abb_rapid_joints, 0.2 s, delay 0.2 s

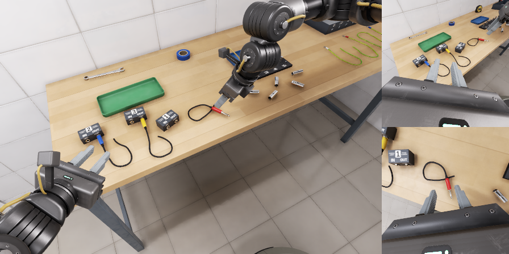R joints 58 68 -67 121 -77 -36 -31, 474 -439 79, 41 -11 -90, -25 -97 0, 44. L joints 69 6 -65 50 -45 18 -155, 687 -97 164, 16 -90 -40, -96 -4 -29, 28. Torso joints 792. Camera 378 85 590, 24 -58 -78, -95 -32 -5
T_ROB_R: MoveAbsJ [58.3,68.0,-67.4,120.8,-76.9,-35.8,-30.5], vmax, fine, tool0;
T_ROB_R: g_MoveTo 44.5;
T_ROB_L: MoveAbsJ [68.5,6.0,-65.3,49.9,-44.9,17.8,-154.5], vmax, fine, tool0;
T_ROB_L: g_MoveTo 28.1;
Set_torso [792.1];

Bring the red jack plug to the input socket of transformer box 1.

T_ROB_R: MoveAbsJ [52.2,70.2,-68.2,120.1,-67.7,-38.4,-38.5], vmax, fine, tool0;
T_ROB_R: g_MoveTo 19.5;
